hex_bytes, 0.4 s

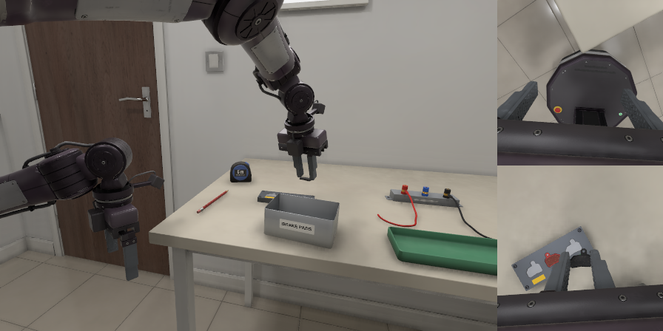R 153 193 680, 23 93 28, 77 0 -64, 26. L -253 321 486, 0 100 0, 66 0 -75, 110. Camera 1044, 0 25 97, 100 -1 0

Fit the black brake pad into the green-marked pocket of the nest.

7FA7679B69467FF4B7DD77FF7FB800800800800000
